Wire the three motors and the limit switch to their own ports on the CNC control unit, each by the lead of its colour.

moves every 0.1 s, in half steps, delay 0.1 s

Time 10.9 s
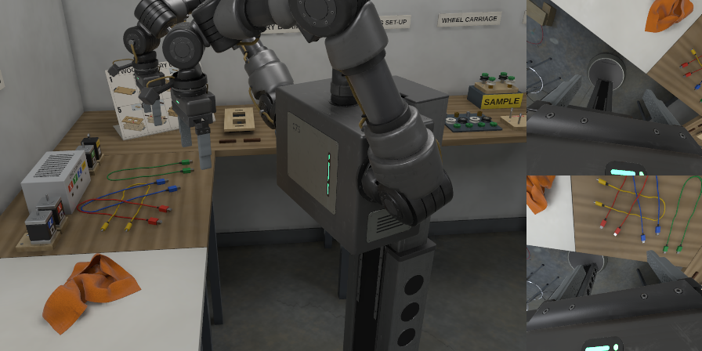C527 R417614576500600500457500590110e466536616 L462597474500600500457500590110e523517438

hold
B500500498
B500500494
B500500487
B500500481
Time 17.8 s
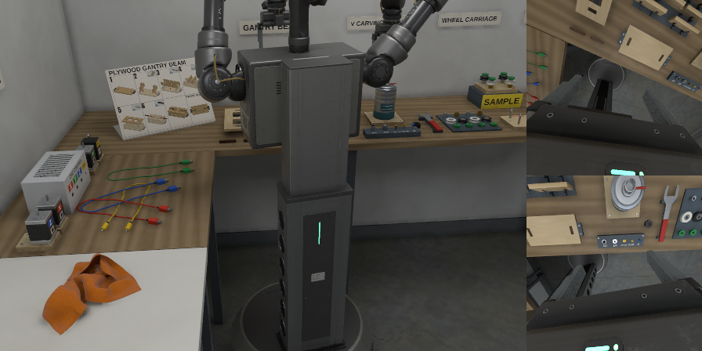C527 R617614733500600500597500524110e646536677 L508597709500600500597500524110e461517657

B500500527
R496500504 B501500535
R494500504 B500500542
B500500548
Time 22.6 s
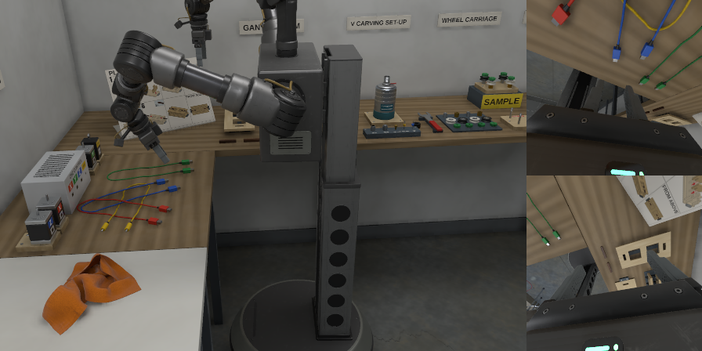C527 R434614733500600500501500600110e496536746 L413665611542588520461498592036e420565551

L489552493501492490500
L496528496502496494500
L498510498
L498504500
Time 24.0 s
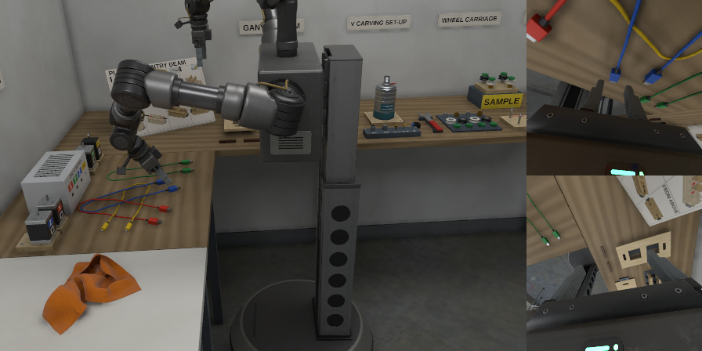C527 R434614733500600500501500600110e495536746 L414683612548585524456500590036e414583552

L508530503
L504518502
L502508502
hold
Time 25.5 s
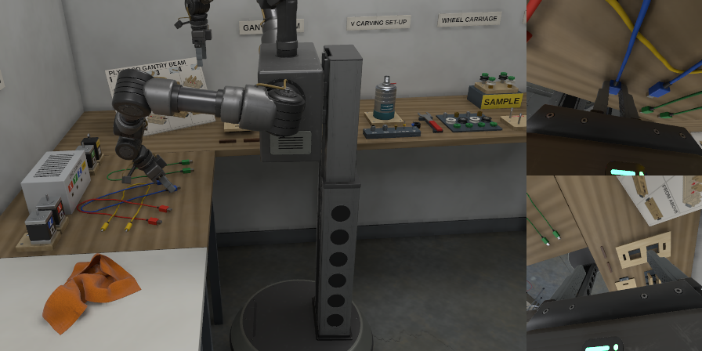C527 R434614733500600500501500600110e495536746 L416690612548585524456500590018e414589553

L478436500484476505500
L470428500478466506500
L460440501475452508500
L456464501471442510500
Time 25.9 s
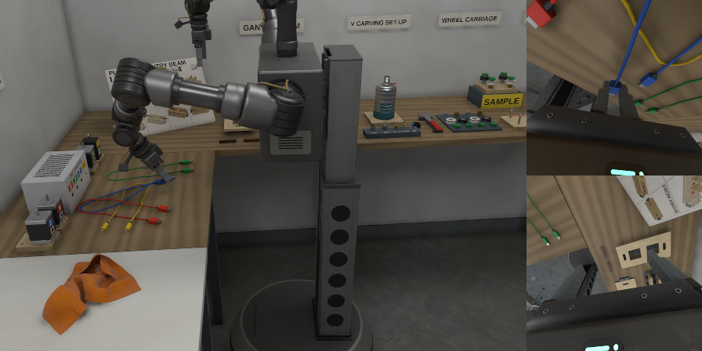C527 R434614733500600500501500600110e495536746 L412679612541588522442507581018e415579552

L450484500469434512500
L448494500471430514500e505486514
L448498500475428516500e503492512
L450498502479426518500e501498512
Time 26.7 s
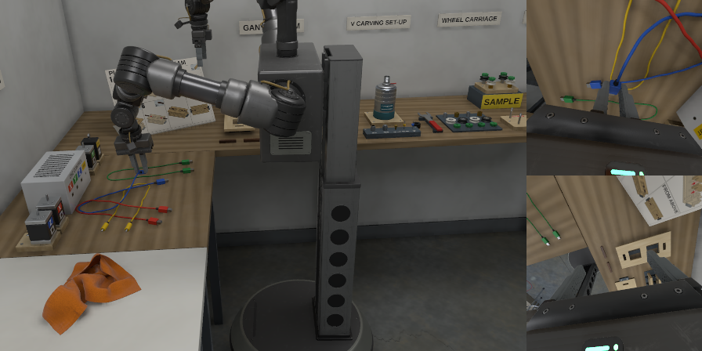C527 R434614733500600500501500600110e495536746 L391674613504599513400505492018e417575556

L450498502498426522500
L448498502502426524500
L448500502506426524500
L448500500510426525500
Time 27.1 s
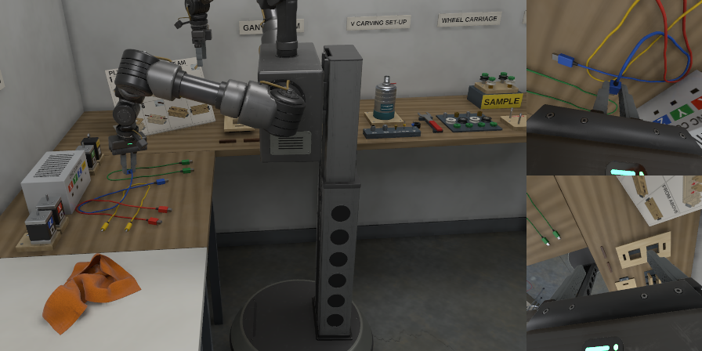C527 R434614733500600500501500600110e496536746 L381673613483598507419491442018e416577558

L448498500514426527500
L450498500518428527500
L452500499520430527500
L452500501522436526500e497522520
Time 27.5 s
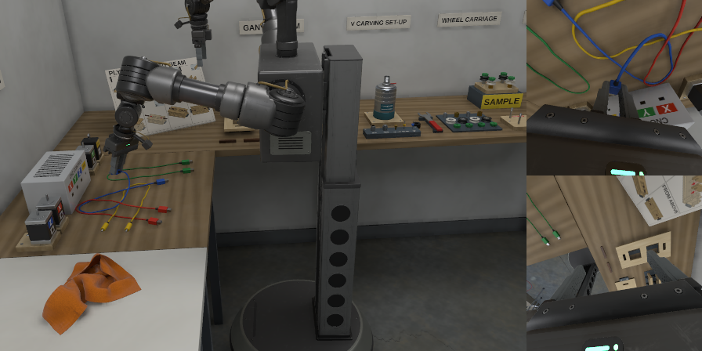C527 R434614733500600500501500600110e496536746 L370673613464593502461487409018e415582561

L452504501520448523500e497524520
L450510500515460519500e499526516
L448520498511476511500e497532516
L448524496506488506500
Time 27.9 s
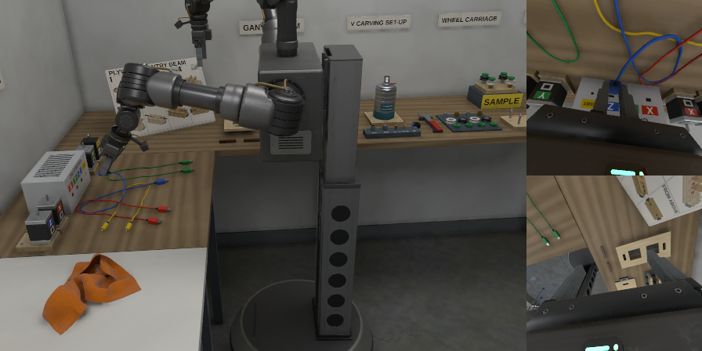C527 R434614733500600500501500600110e495536746 L360674613449586497500497400018e415587564

L462520497
L478514500
L492504501
L498500500
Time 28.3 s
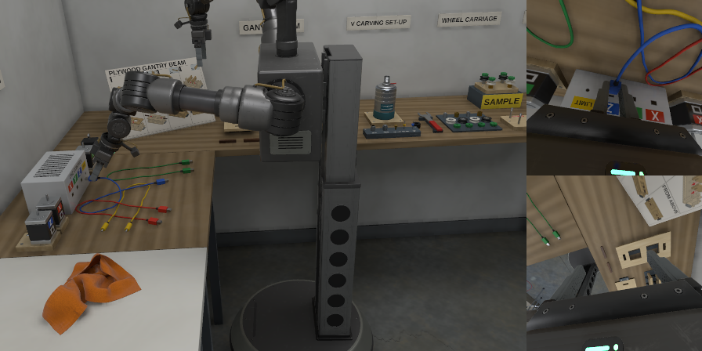C527 R434614733500600500501500600110e495536746 L351679613447585497506500400018e415592567

hold
L500500498
hold
hold
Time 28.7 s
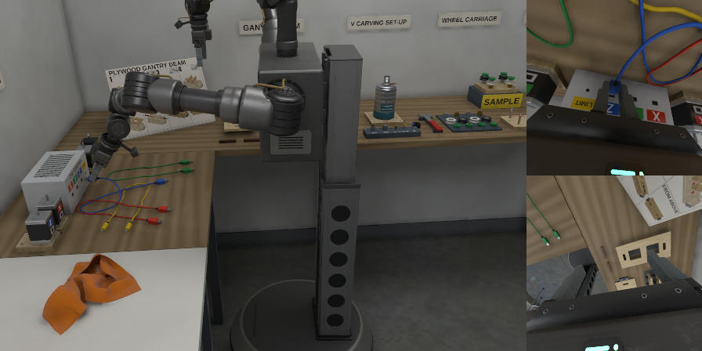C527 R434614733500600500501500600110e495536746 L351679612447585497506500400018e415593567

L494500498500498502500
L488502497
L484504497500498500500
L482502497500498500500
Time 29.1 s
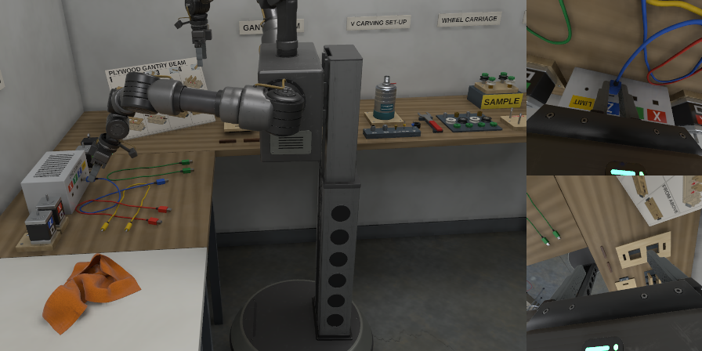C527 R434614733500600500501500600110e495536746 L349679612447584497507500400018e415593567

L482500499
L482500497
L478500498500500502500
L474500498500500506500
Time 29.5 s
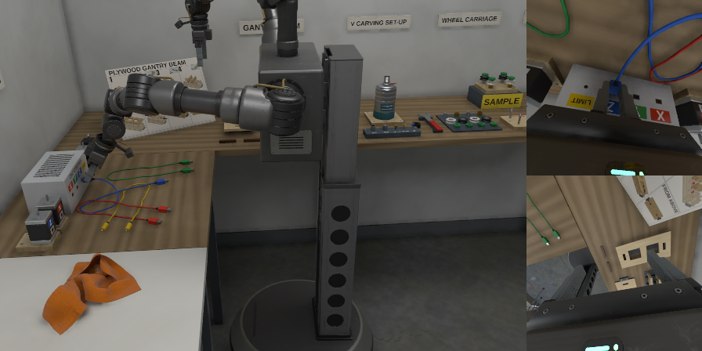C527 R434614733500600500501500600110e495536746 L347679612447585496507500400018e415595569

L468500496501500508500
L466500496499500508500
L468498496501498508500e498516502
L468500496501498508500e498518498
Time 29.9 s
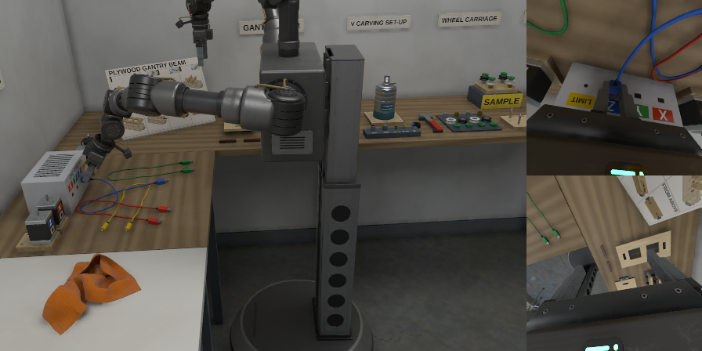C527 R435614732499600500501500600110e495536746 L345679612447584496507499400018e415596570

L476500496500498506500
L486498497500498504500
L496498496502498502500
L504498498502498500500
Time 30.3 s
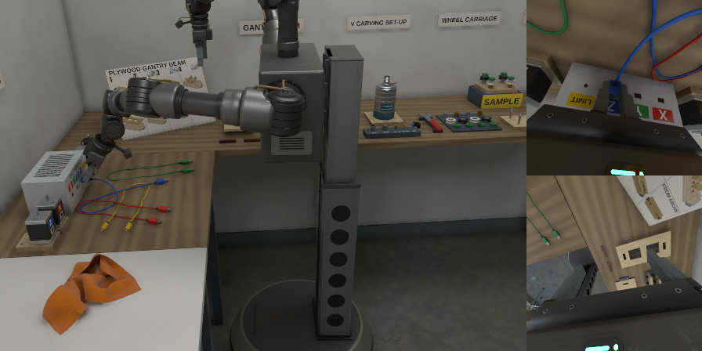C527 R434614733500600500501500600110e496536746 L345679612446584496507500400018e415597569

L504498498
hold
hold
L504498498500498500519
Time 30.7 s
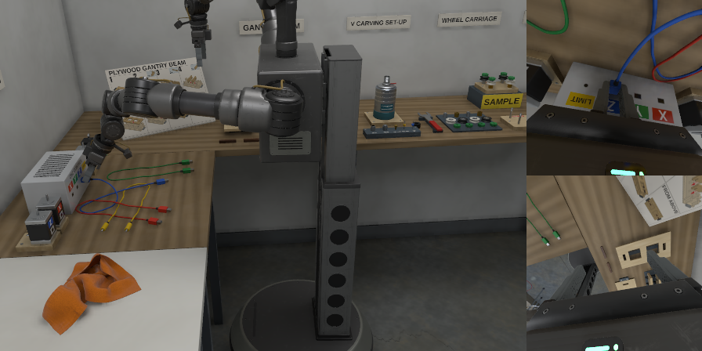C527 R434614733500600500501500600110e495536746 L345679612446584497507500400018e414597568

hold
hold
hold
L506492502
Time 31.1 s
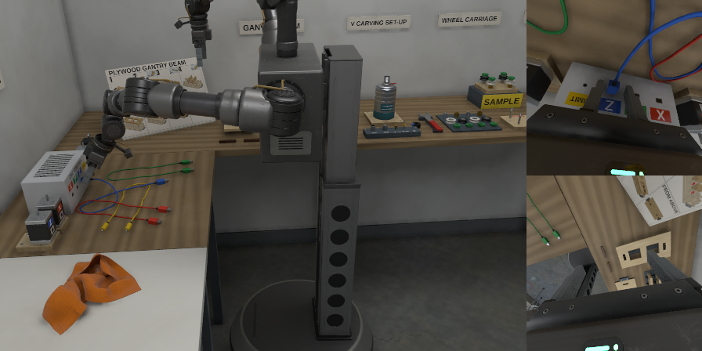C527 R434614733500600500501500600110e495536746 L346679612446584496508500400037e415597568

L516476503
L534456498504494498500
L555440490512480493500
L565448483521462486500
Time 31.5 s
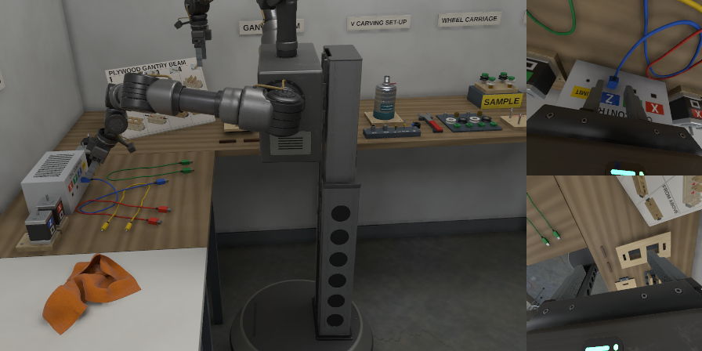C527 R434614733500600500501500600110e496536746 L351673612447585496511502401037e414593566

L560474476529444482500
L556500470532432478500e498486472
L554510470530426476500e501480482
L554508470526424476500e503474486
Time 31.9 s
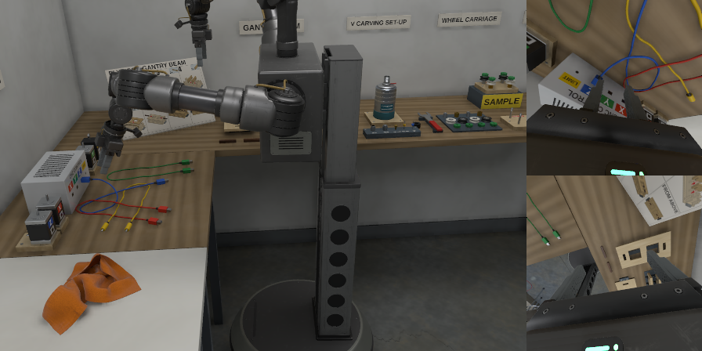C527 R434614733500600500501500600110e496536746 L363668607460592496550518415037e414588558

L556508470524422476500e505470484
L554506468520422478500e507466481
L556506466519422479500e504476476
L556508468514420477500e502486478
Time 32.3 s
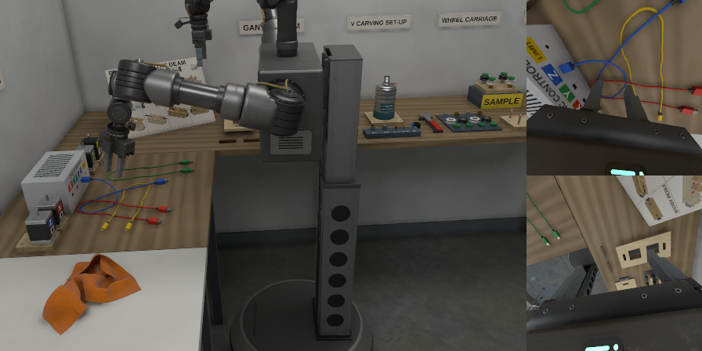C527 R434614733500600500501500600110e495536746 L374670601478597494589518458037e415581555

L552506468510420477500e500496476
L552506470506422477500e501496480
L554508470503422480500e501496482
L554506470499420480500e503492480
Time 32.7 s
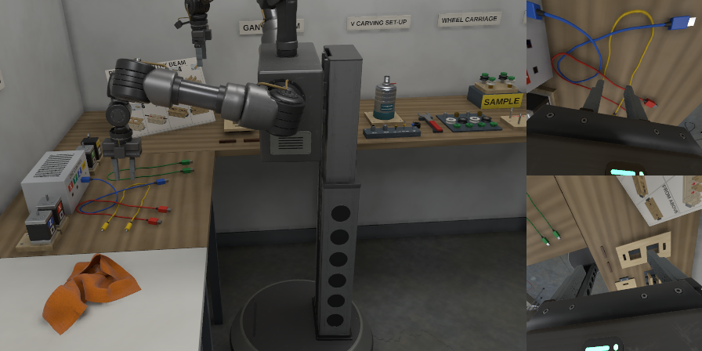C527 R434614733500600500501500600110e495536746 L385671594497600494599504513037e415580549

L556506470496418478500e500500478
L554506468492420478500e500502478
L554508468488422479500e501502480
L554508470484422479500e501502482
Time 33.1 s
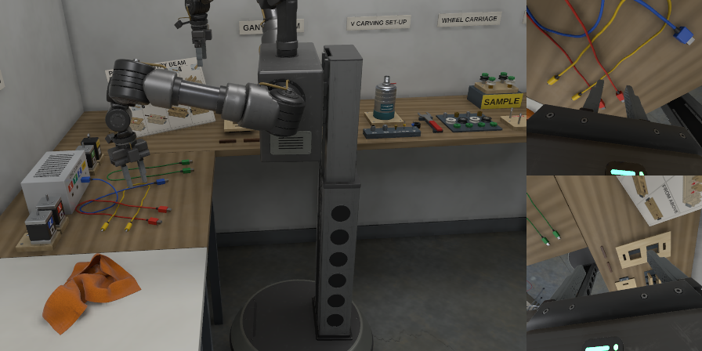C527 R434614733500600500501500600110e495536746 L396673588515599494576493565037e416579544

L552506470482424479500e498514478
L548506472481432481500e496522478
L540506477481444485500e499510484
L529504484485458489500e502496494
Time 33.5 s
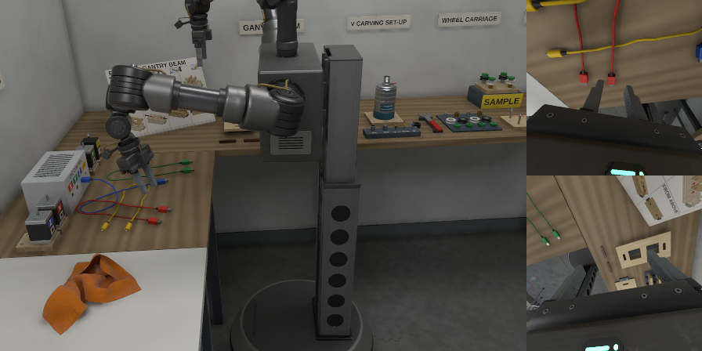C527 R434614733500600500501500600110e495536746 L407674582532595494533495594037e415581540

L517502491491476493500
L508500495496488496500
hold
hold
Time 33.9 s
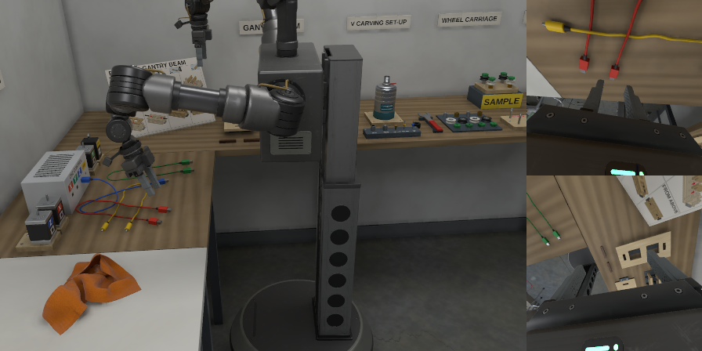C527 R434614733500600500501500600110e495536746 L410675580537593494517500599037e416581539

L502500500500500500500
hold
hold
hold
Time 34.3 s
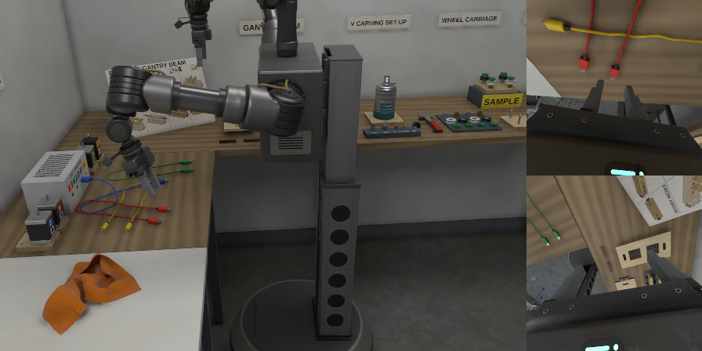C527 R434614733500600500501500600110e495536746 L410675580537593494517500599037e416581538

L504514498
L510530495500502500500
L516546495500506498500
L518552495500506500500
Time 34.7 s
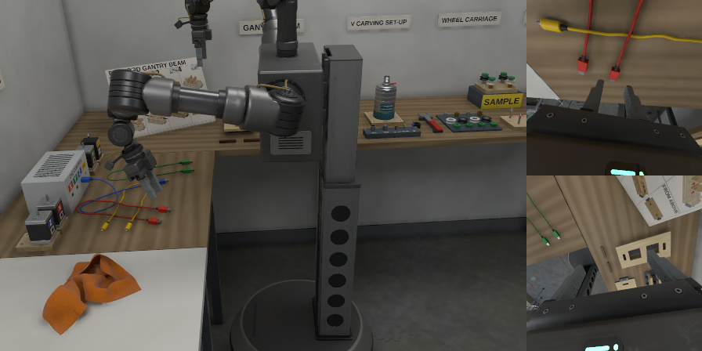C527 R434614733500600500501500600110e495536746 L412679580537593493518500598037e415583538

L516552497500504500500
L512544497
L508532497
L504518498
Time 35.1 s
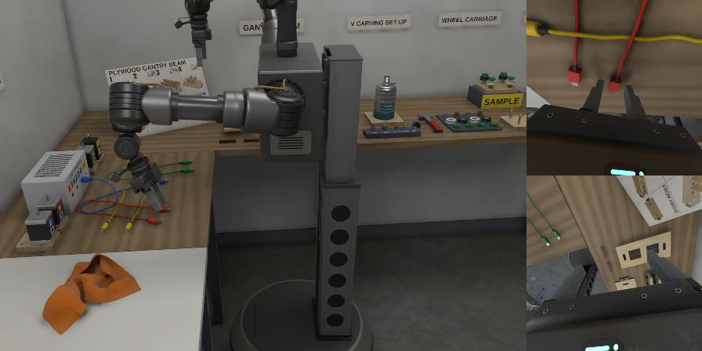C527 R434614733500600500501500600110e496536746 L414689579537593492520500598037e414591538

L502508500
L500502500
hold
L500500500500500500463
hold
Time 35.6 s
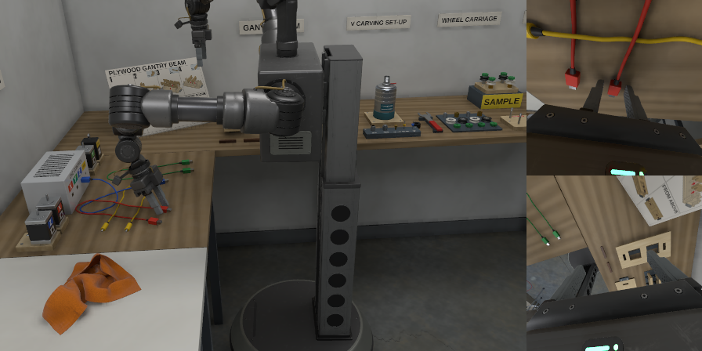C527 R434614733500600500501500600110e495536746 L415691579537593492520500598037e414593538

hold
hold
hold
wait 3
L496480500502506502500
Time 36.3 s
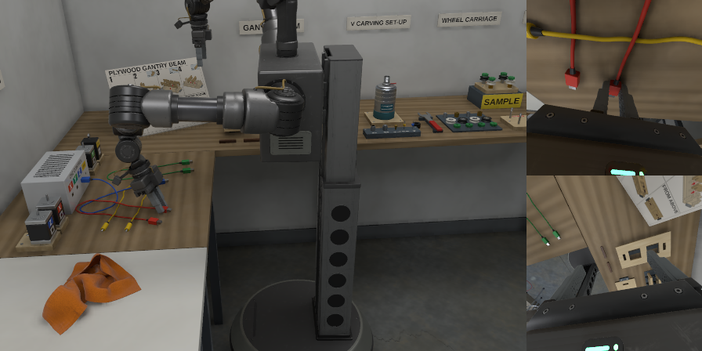C527 R434614733500600500501500600110e495536746 L415691579537593492520500598018e414593538

L490460501506514504500
L480436503510526505500e510436499
L470426504515538507500e512430505
L462438507517554511500e513438507
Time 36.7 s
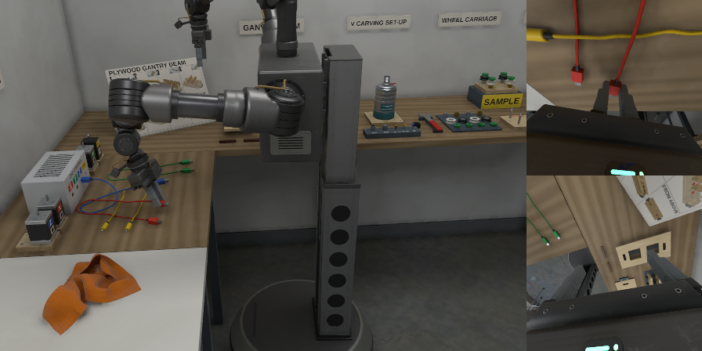C527 R434614733500600500501500600110e495536746 L413683579534594493530497595018e415586537

L456464507519564513500e511454509
L452486507519572515500
L450496508519574515500
L452500507515576515500
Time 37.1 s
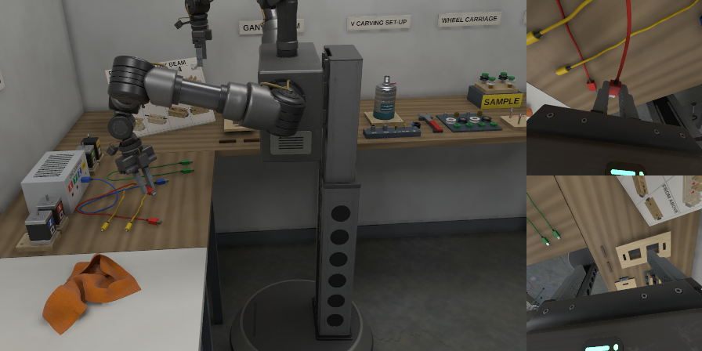C527 R434614733500600500501500600110e495536746 L404674581522597493568490573018e417576540

L450500508513578517500
L450500508509578517500
L450500508507578518500e500496506
L450498508503578516500e498502504
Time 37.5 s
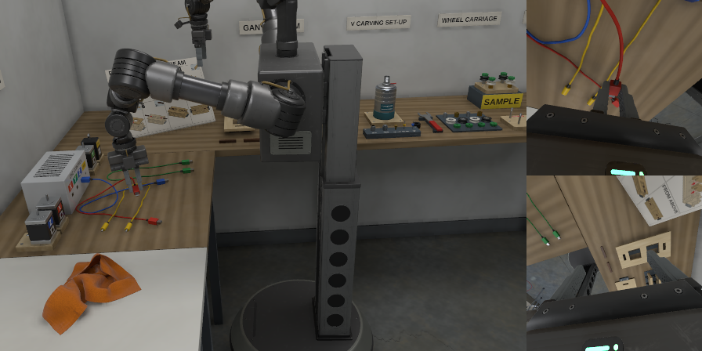C527 R434614733500600500501500600110e495536746 L394674582508600494597494525018e418573542

L452500507501576516500e498508500
L450500508499578518500e498504506
L450500508495578518500e498508500
L450498508491578519500e498504504
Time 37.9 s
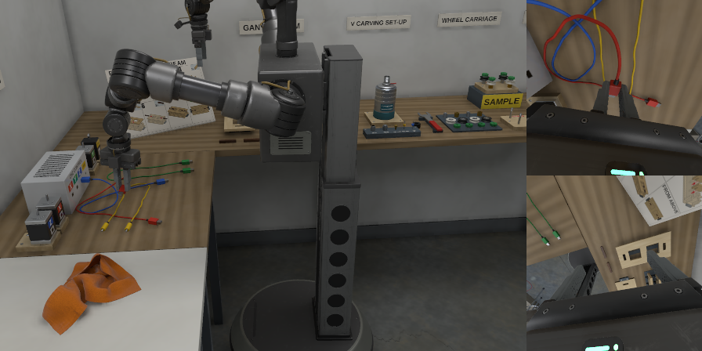C527 R434614733500600500501500600110e495536746 L384675584493600495595505471018e417573543

L452500507489578517500e499502508
L450500508487578517500e496508506
L451500510483576517500e496510504
L454500507481574519500e494518500
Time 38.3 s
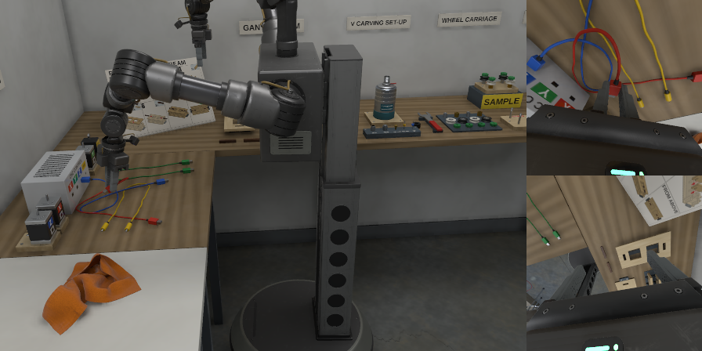C527 R434614733500600500501500600110e495536746 L373674586478597496564512424018e417574544

L455500509481570517500e494524494
L452504505483558515500e493528492
L450512504485544513500e492536499
L448520500489528509500e490540507
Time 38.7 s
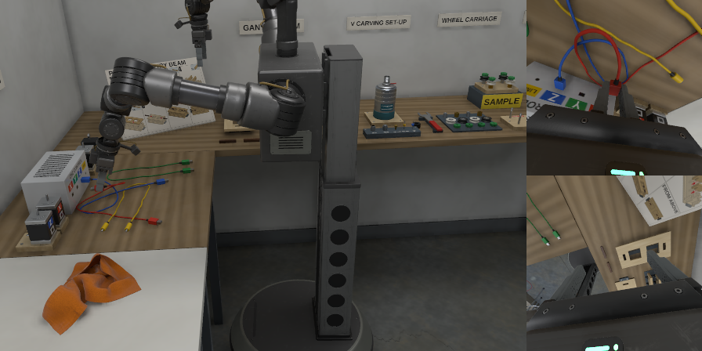C527 R434614733500600500501500600110e495536746 L363675587465593497520505402018e416579544

L450526498494514504500e491536517
L460520499498506502500
L478512502
L490504499
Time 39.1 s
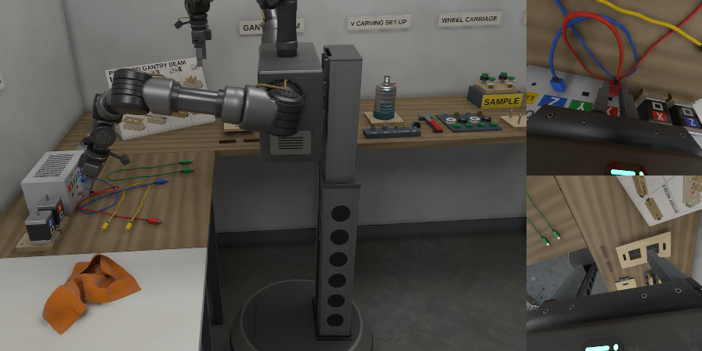C527 R434614733500600500501500600110e496536746 L353679587461592498506500400018e414586546

hold
hold
L500500500
hold
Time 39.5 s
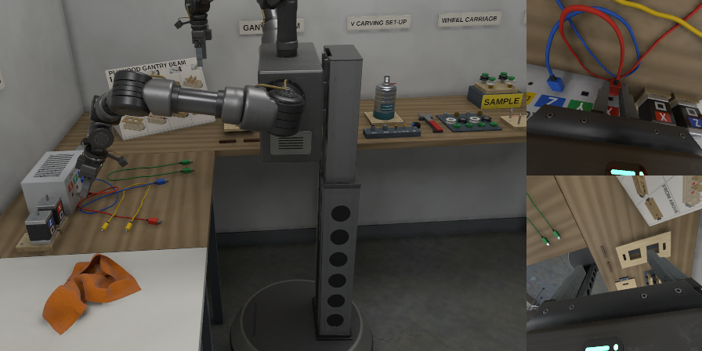C527 R434614733500600500501500600110e496536746 L352680587460592498506500400018e414587547

hold
L494500500500502500500
L488500501500504500500e498510500
L482500501e498518498
L482500499e498516500
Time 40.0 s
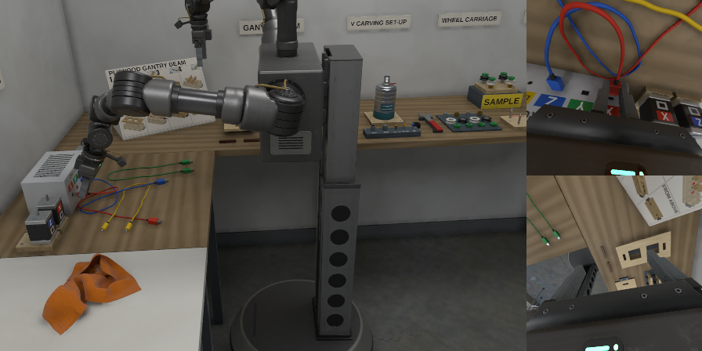C527 R434614733500600500501500600110e495536746 L351680587460592498505500400018e414588547

L482502497
L482500497
L476500498500500504500
L474500498500500506500
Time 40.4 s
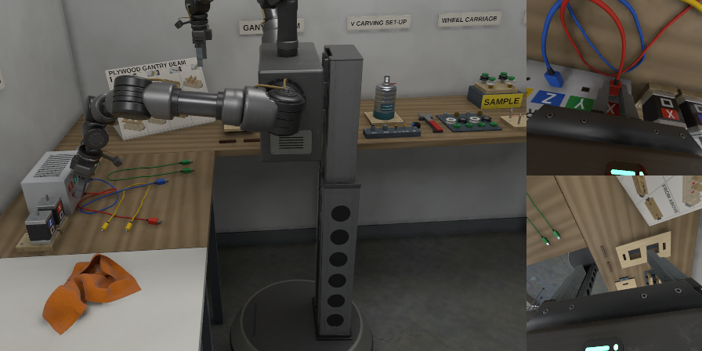C527 R434614733500600500501500600110e495536746 L348680587461592498504500400018e413590548

L468500496501500508500
L466500496499500508500
L466500496499500508500
hold
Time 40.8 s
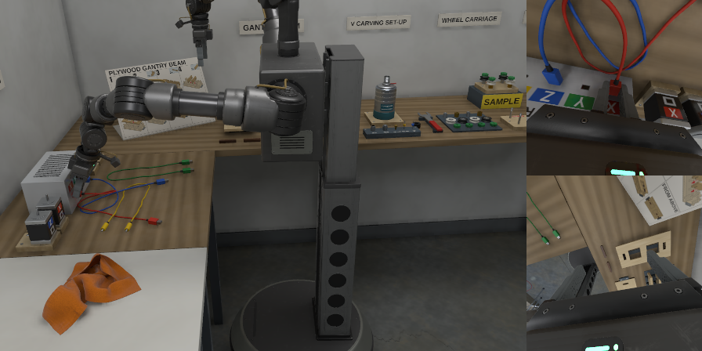C527 R435614733500600500501500600110e495536746 L346680587460592498504500400018e413591549

L476500496500500506500
L486500497500500504500
L496500498500500502500
L504500498
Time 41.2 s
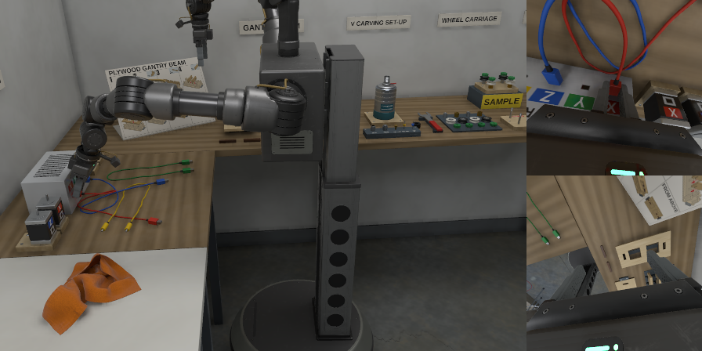C527 R435614733500600500501500600110e496536746 L346680587460592498504500400018e413591549

hold
L504500500500500500500
hold
L504500498
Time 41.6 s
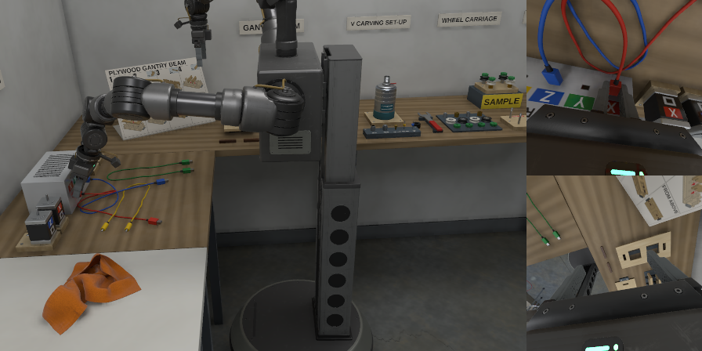C527 R434614733500600500501500600110e495536746 L346680587459591498504500400018e413591548

L504500498500500498519
hold
hold
L502498500
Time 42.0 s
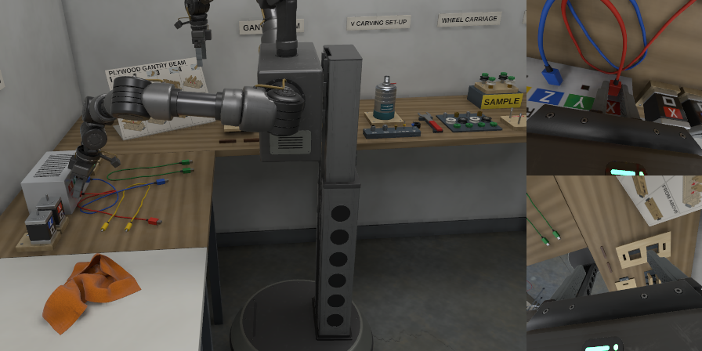C527 R434614733500600500501500600110e495536746 L347680587460592498504500400027e413591548

L502496502
L510482503
L526464504
L553446516503496492500
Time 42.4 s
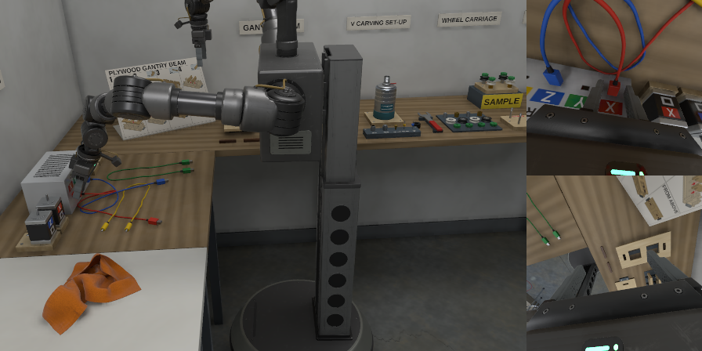C527 R434614733500600500501500600110e495536746 L348679587460592498504500400037e413589548

L579444532509492479500
L594468557512488465500
L604498577513484453500
L607516587514480445500
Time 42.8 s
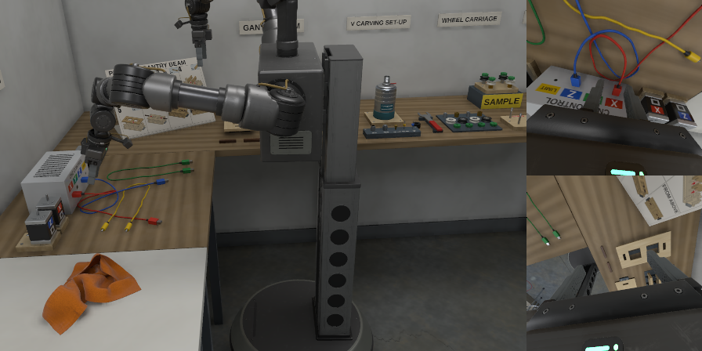C527 R434614732500600500501500600110e495536746 L362669593472596501509504400037e415582546

L607518587514480443500
L607518587512480443500e501522570
L604516583508480443500e505518576
L591512572505484452500e505524564
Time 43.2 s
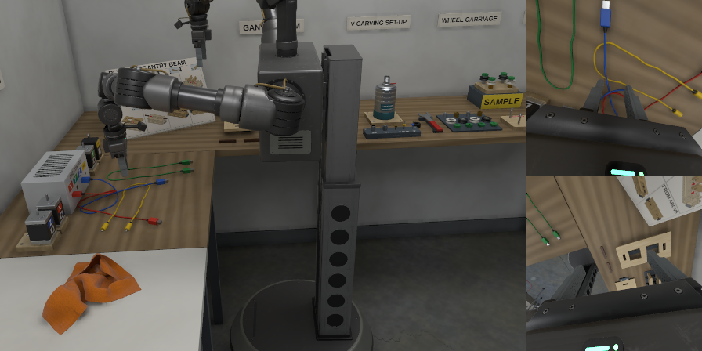C527 R434614733500600500501500600110e495536746 L383672611509599509525507403037e414586558

L572510559505488462500e506524550
L545506537502492474500e504510534
L526504520501494486500e503510520
L513500507502498494500e500506504
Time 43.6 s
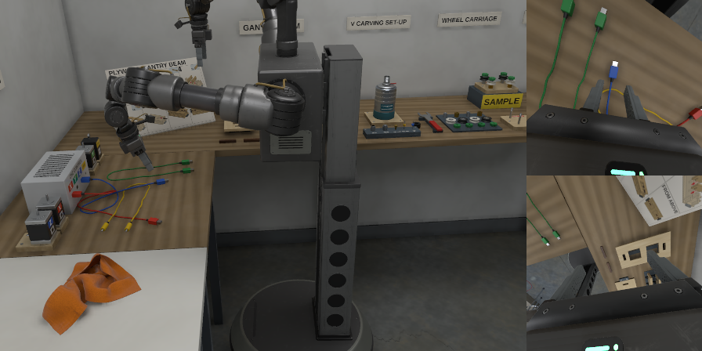C527 R434614733500600500501500600110e495536746 L398675623535593514535501406037e415590569

L506502502
hold
L500500500
hold
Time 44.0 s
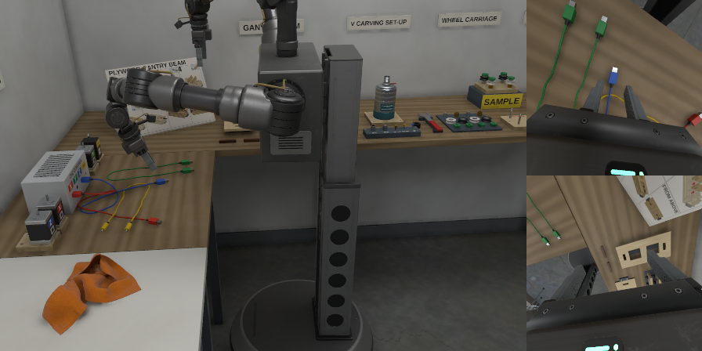C527 R434614733500600500501500600110e495536746 L400675624538591515536500407037e415591570

hold
L504514502
L508530503
L512546505
L512552505
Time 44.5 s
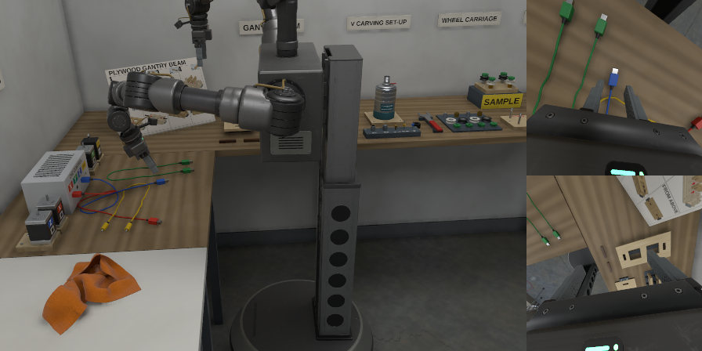C527 R434614733500600500501500600110e495536746 L401679625538591515536500407037e415593570

L514552505
L510544503
L506532502
L502520502
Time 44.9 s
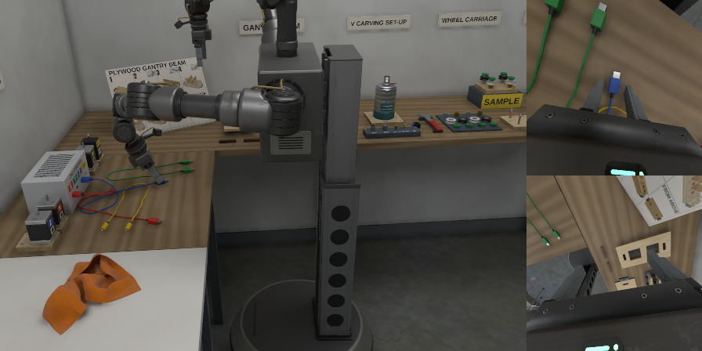C527 R434614733500600500501500600110e495536746 L403689626538591515536500407037e415600570

L500508500
hold
hold
L502500500500500500463
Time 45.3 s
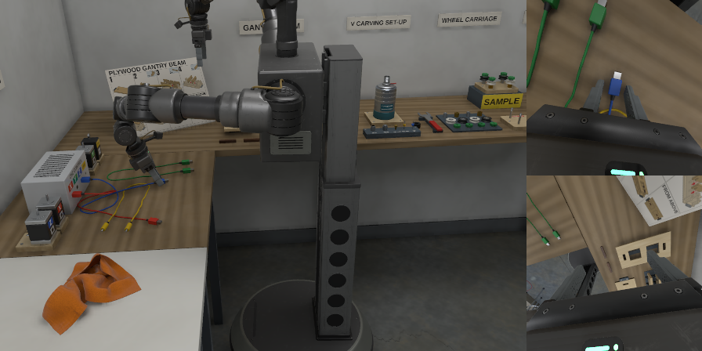C527 R434614733500600500501500600110e495536746 L403690626538591515536500407037e415602571

hold
L500500500
hold
hold
